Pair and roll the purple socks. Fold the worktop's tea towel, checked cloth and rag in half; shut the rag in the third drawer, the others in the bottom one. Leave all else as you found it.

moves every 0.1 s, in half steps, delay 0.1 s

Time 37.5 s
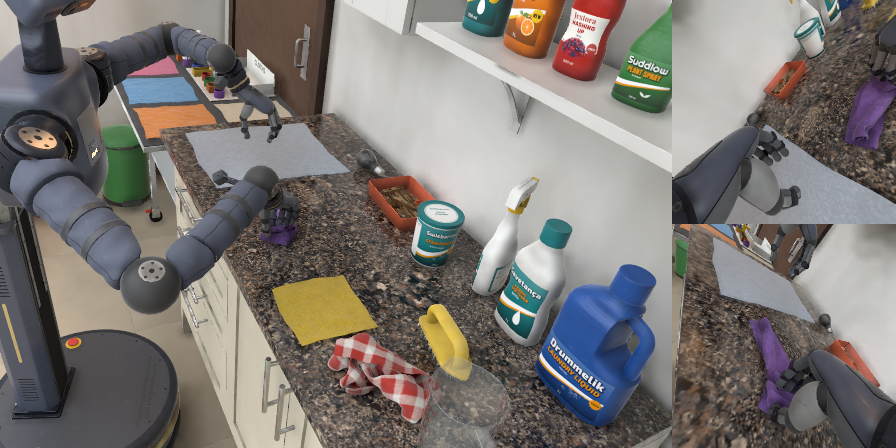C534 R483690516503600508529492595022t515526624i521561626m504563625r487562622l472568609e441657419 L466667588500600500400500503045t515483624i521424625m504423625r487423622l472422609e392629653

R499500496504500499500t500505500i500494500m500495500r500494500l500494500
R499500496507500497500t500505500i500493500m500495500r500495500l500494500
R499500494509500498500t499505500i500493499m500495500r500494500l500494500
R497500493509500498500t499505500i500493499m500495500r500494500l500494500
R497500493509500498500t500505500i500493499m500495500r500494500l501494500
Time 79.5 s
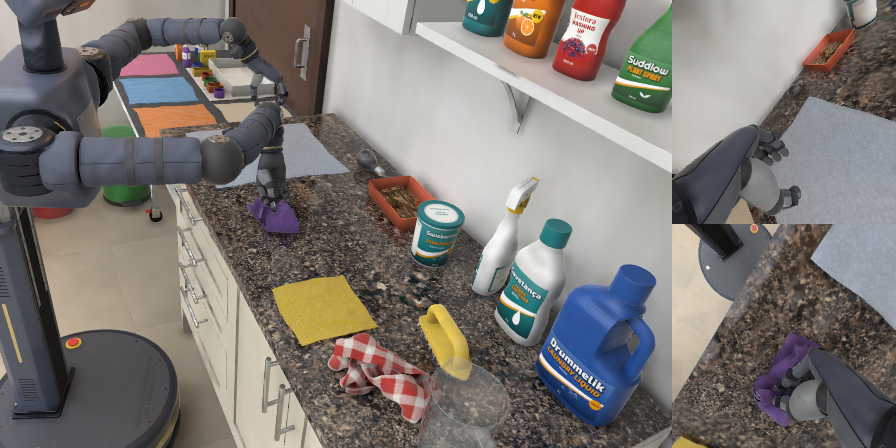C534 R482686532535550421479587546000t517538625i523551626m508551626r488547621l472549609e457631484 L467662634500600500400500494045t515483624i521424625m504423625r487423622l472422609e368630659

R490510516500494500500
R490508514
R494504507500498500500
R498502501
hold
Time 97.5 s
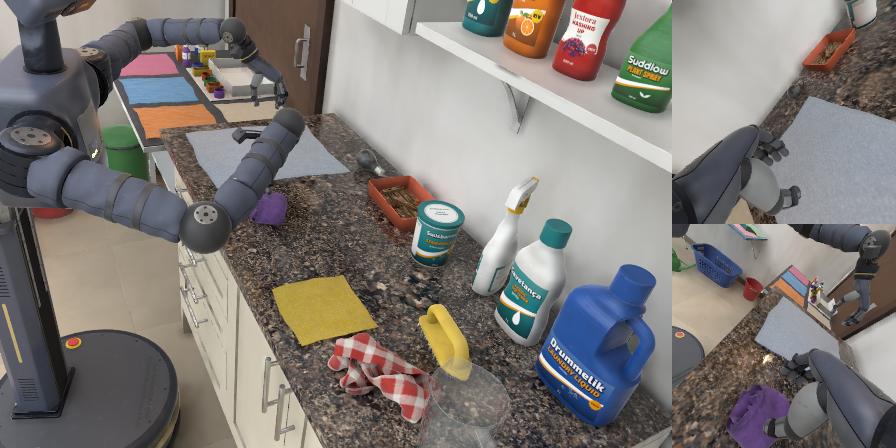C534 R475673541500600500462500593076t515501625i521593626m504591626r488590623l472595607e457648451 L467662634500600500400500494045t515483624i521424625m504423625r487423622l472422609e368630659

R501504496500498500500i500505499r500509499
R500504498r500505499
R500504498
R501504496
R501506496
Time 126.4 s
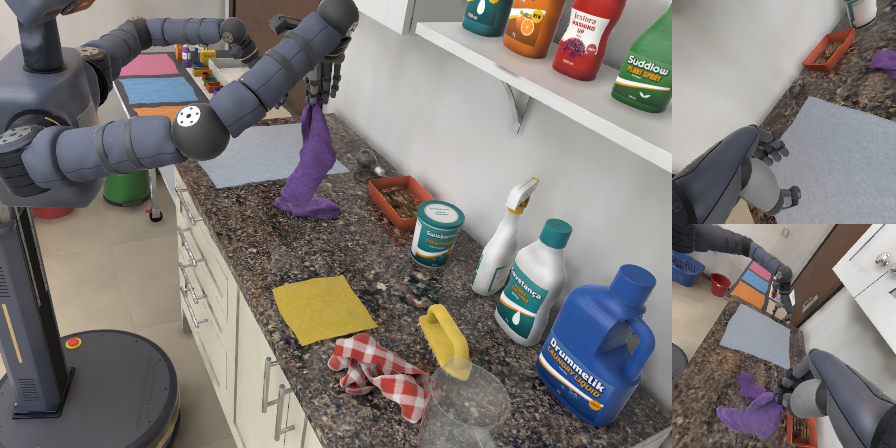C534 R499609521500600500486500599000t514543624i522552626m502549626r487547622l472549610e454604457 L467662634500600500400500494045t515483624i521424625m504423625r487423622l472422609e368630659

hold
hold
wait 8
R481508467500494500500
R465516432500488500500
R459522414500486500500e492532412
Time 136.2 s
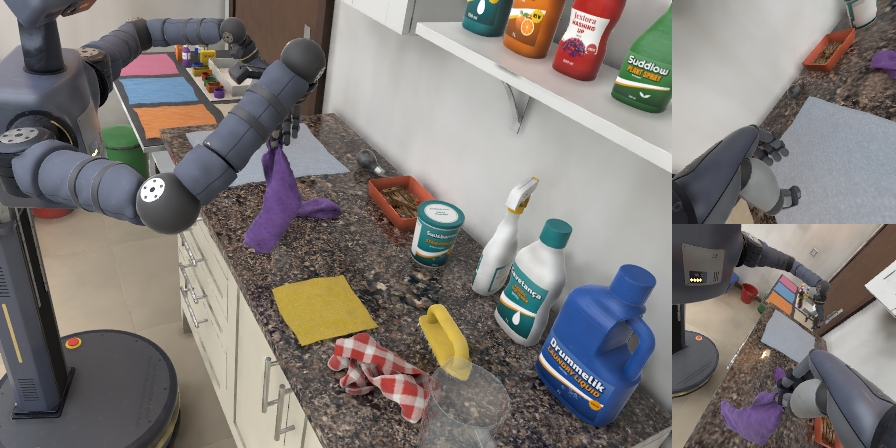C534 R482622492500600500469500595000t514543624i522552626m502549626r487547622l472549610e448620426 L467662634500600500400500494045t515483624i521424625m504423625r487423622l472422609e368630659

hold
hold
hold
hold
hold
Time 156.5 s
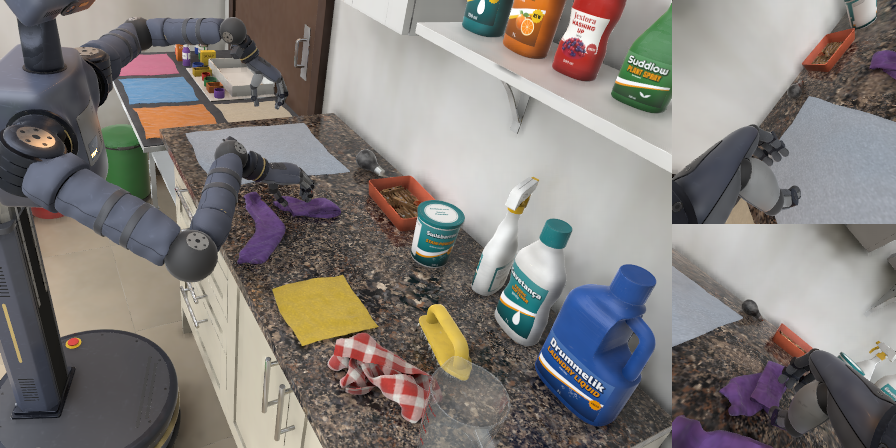C534 R494685543532594515585465540035t515522624i521571625m504571625r487572622l472574609e452660446 L467662634500600500400500494045t515483624i521424625m504423625r487423622l472422609e368630659

R507520497496500509500
R506518499496500507500
R508518500496500507500
R506518499496500507500
R504512499497500505500
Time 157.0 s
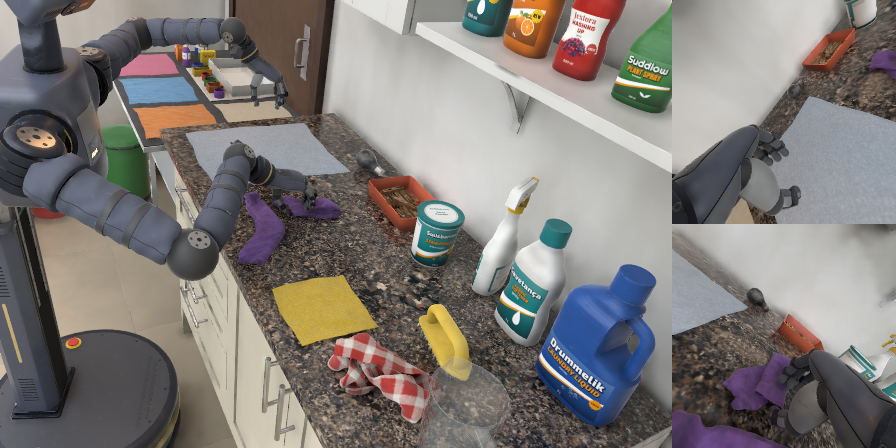C534 R496691543524597511587474541035t515522624i521571625m504571625r487572622l472574609e452661447 L467662634500600500400500494045t515483624i521424625m504423625r487423622l472422609e368630659

hold
hold
hold
R502500500t500504500i500495500m500496500r500495500l500494500
R503500503
R505500503i500495500m500496500r500495500
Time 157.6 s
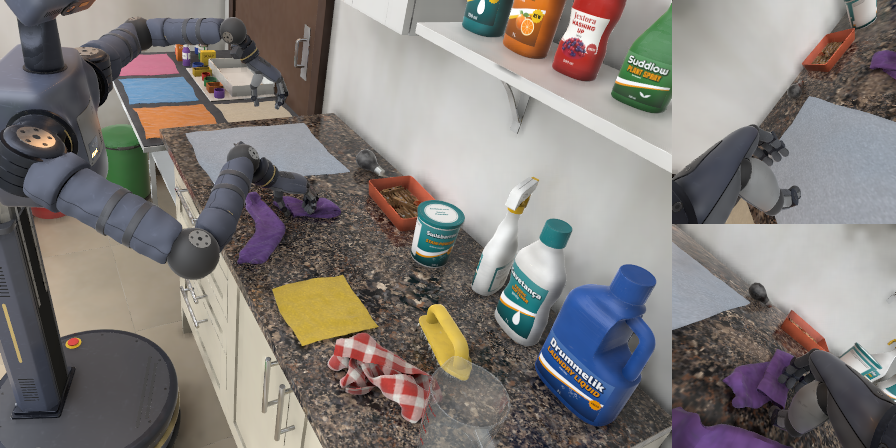C534 R496692543522597510588476541034t515522624i521571625m504571625r487571622l472573609e452661448 L467662634500600500400500494045t515483624i521424625m504423625r487423622l472422609e368630659

R505500503t500503500i500495500m500496500r500495500l500495500
R506502501t499503500i500495500m500496500r500495500l500495500
R504502501i500495500m500496500r500495500l500495500
R503502503t500503500i500495500m500496500r500495500l500495500
R505500503t500504500i500495500m500496500r500495500l500495500e502494499
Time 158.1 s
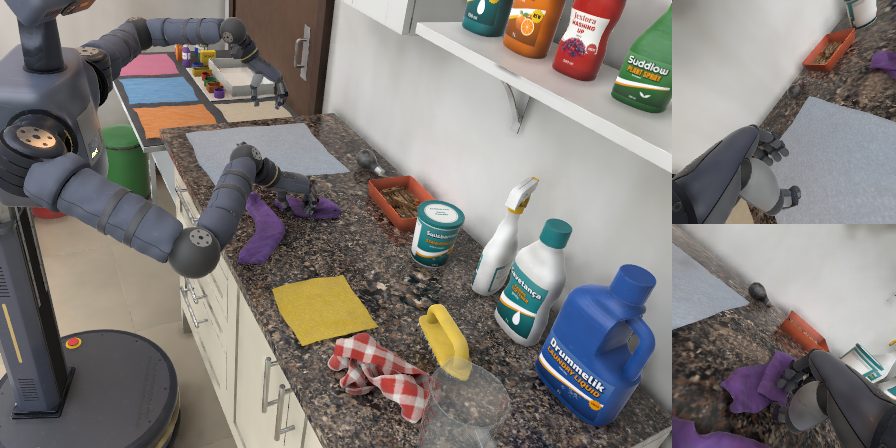C534 R498693544522597510588476541020t515528624i521562625m504564625r487562622l472563609e452661449 L467662634500600500400500494045t515483624i521424625m504423625r487423622l472422609e368630659

R506500501i500495500m500496500r500495500l500495500
R506502501t500504500i500495500m500495500r500495500l500495500
R505502503t500504500i500495500m500495500r500495500l500495500
Rt500504500i500494500m500495500r500495500l501495500
R501500502t500504500i500494499m500495500r500495500l501495500
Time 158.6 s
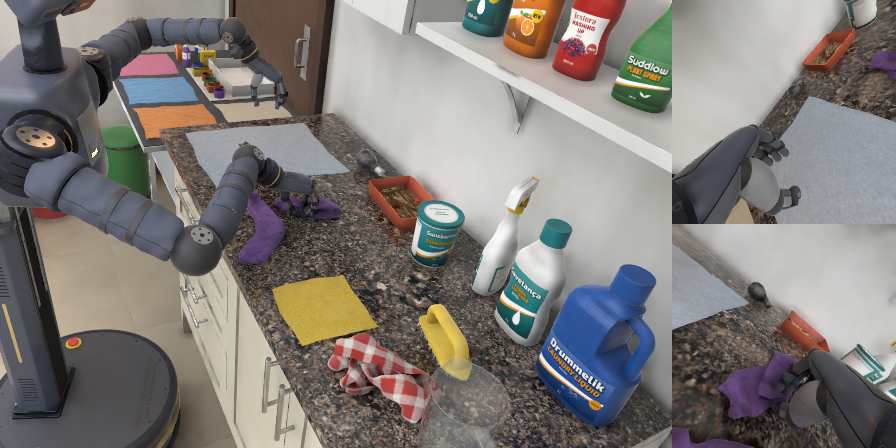C534 R499693544522597510588476541009t515533624i521555626m504558625r487555622l472556609e453660449 L467662634500600500400500494045t515483624i521424625m504423625r487423622l472422609e368630659

R502500500t500504500i500494499m500495500r500495500l500495500
Rt500504500i500495499m500495500r500495500l500496500
Rt500505500m500495500
Rt500506500m500495500
Rt500507500
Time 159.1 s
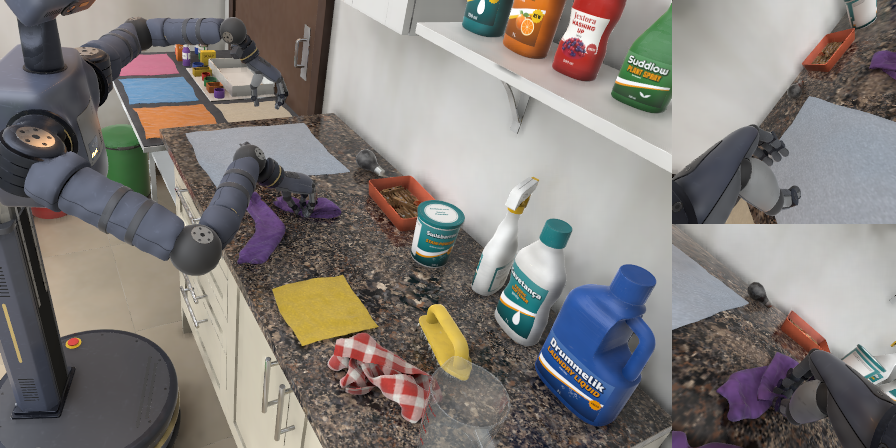C534 R499693544522597510588476541000t515536625i521550626m504550626r487548622l472549609e453660449 L467662634500600500400500494045t515483624i521424625m504423625r487423622l472422609e368630659

Rt501509497i499495498m500498498
R500502500t502523491i498487495m500493496
Rt504535483i497480491m501490494
Rt505538480i498478489m501489494
hold
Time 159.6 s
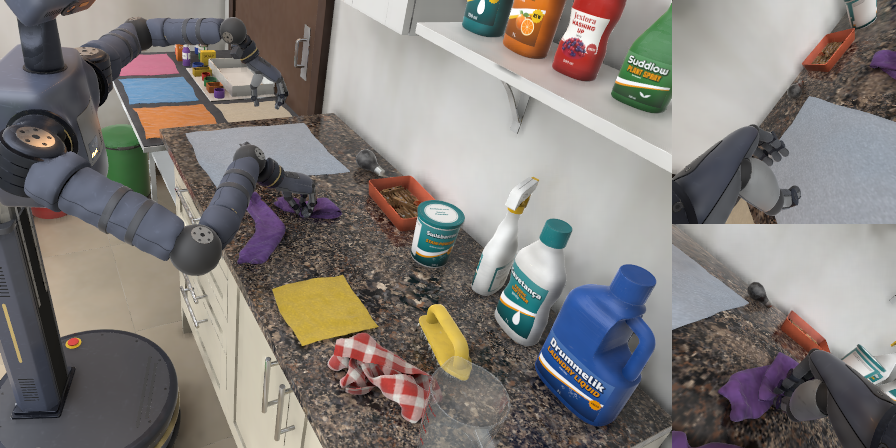C534 R499693544522597510588476541000t514538625i520550625m504549626r487547622l472549609e453660450 L467662634500600500400500494045t515483624i521424625m504423625r487423622l472422609e368630659

hold
Rm498488494
hold
R502492500500500502500
R504476501499500506500
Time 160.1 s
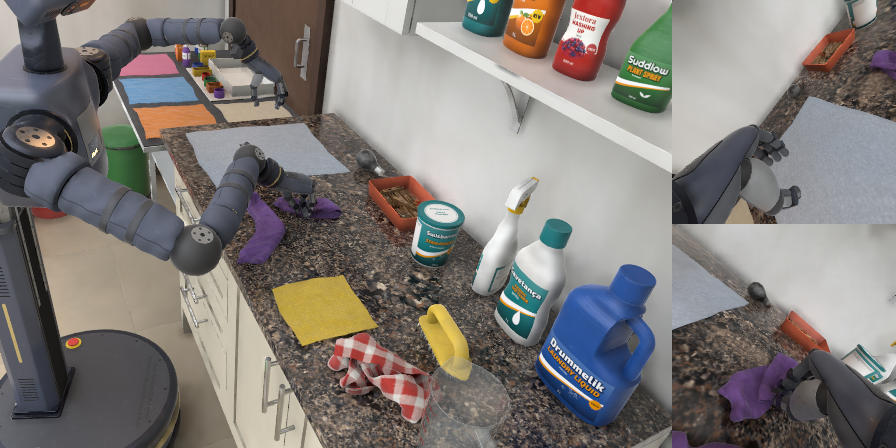C534 R499693544522597510588476541000t515539625i521550626m505549626r487547622l472549609e453660450 L467662634500600500400500494045t515483624i521424625m504423625r487423622l472422609e368630659

R506464501498500508500t505536481
R506462501496500507500
R506462501496500507500
R506462499496500507500
R506462499496498507500
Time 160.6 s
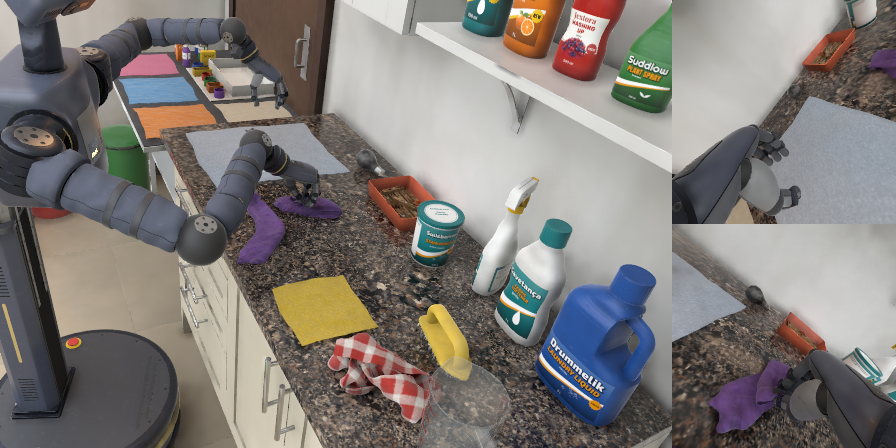C534 R501684545516599507589483542000t515539625i521550626m504549626r487547622l472549609e455653452 L467662634500600500400500494045t515483624i521424625m504423625r487423622l472422609e368630659

R506462499496498507500e510468511
R506462499496496507500e509466506
R504462499496496507500
R504462499496496507500
R504462499496494507500
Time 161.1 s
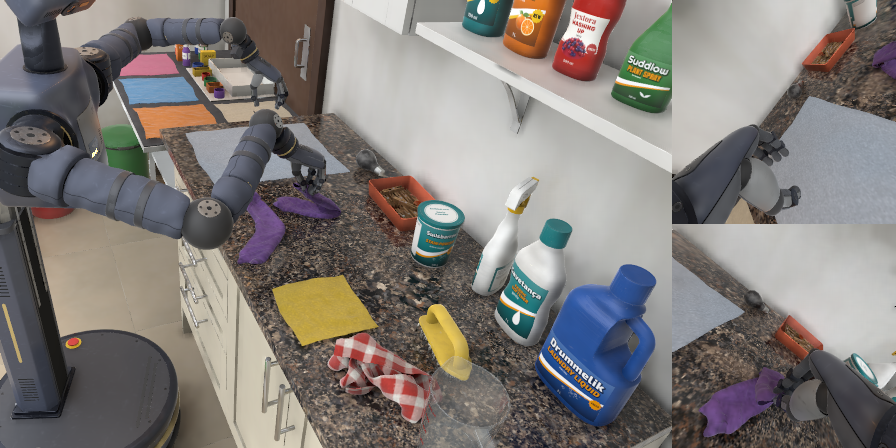C534 R502675545509599504589490544000t515539625i521550626m504549626r487547622l472549609e457647454 L467662634500600500400500494045t515483624i521424625m504423625r487423622l472422609e368630659

R504470499496496507500
hold
hold
hold
hold
R500478498500498500500
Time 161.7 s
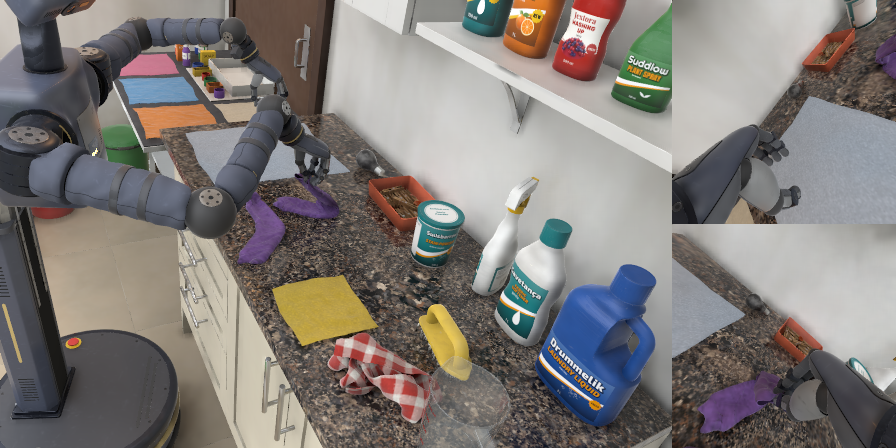C534 R502669544505600502588495547000t515539625i521550626m504549626r487547622l472549609e458643456 L467662634500600500400500494045t515483624i521424625m504423625r487423622l472422609e368630659

R500454498500498502500
R500444498497498503500
R501446496497496505500
R501448494
R501448494500494502500
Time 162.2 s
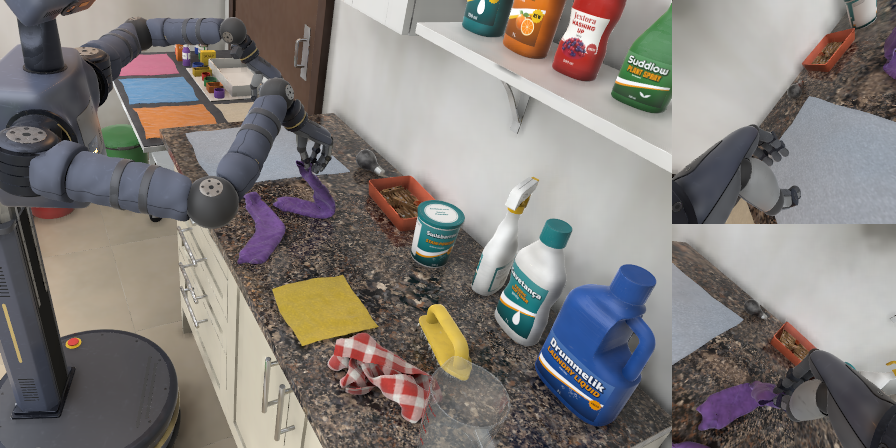C534 R502659544502600501587498549000t515539625i521550626m504549626r487547622l472549609e459637458 L467662634500600500400500494045t515483624i521424625m504423625r487423622l472422609e368630659

R501450494500492502500
R502450492500492502500
R502452492498492501500
R502452490498492500500e499470498
R502450484500488500500e498470491 Le498496500
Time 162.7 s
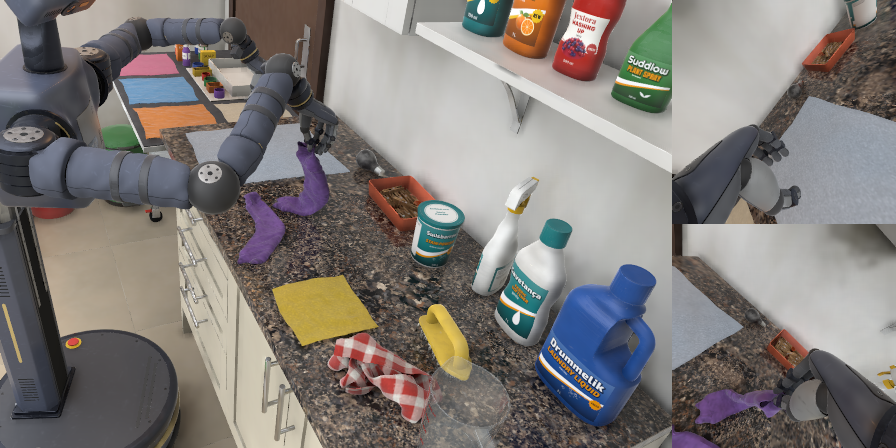C534 R503645542500600500584500554000t515539625i521550626m504549626r487547622l472549609e459630459 L467662634500600500400500494045t515483624i521424625m504423625r487423622l472422609e368630659

R503448478500482500500e497476487
R504448474500478500500e497476487
R504452472500476500500
R505454470500474500500
R504460466500474500500
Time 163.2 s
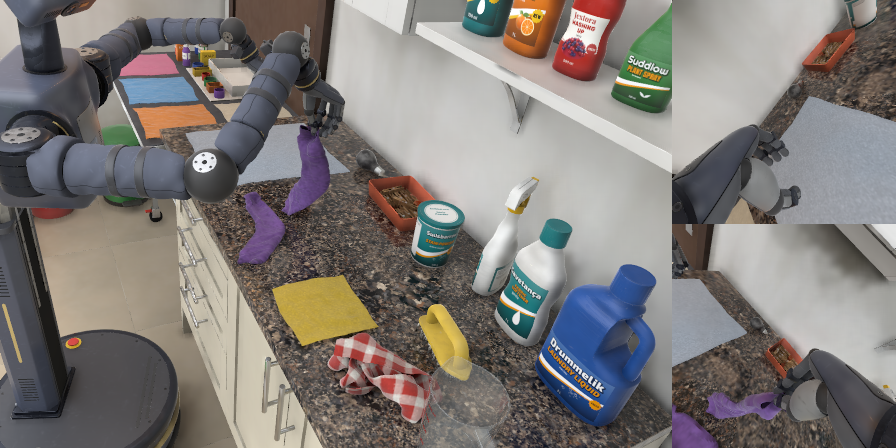C534 R504631536501600500572500570000t515539624i521550626m504549626r487547622l472549609e458622455 L467662634500600500400500494045t515483624i521424625m504423625r487423622l472422609e368630659

R504470464500474500500
R503480462500474500500
R503486460500474500500
R504490458500472502500
R503492453500472502500
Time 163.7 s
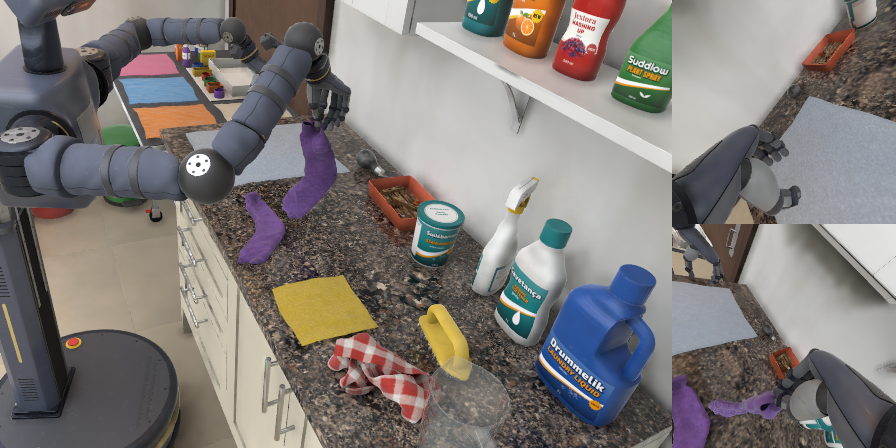C534 R505624526501600500553500585000t515540624i521550626m504549626r487547622l472549609e458622450 L467662634500600500400500494045t515483624i521424625m504423625r487423622l472422609e368630659

R502492449500472500500
R501492445500472500500
R499494442500472500500
R499494444500472500500
R496496446500472500500
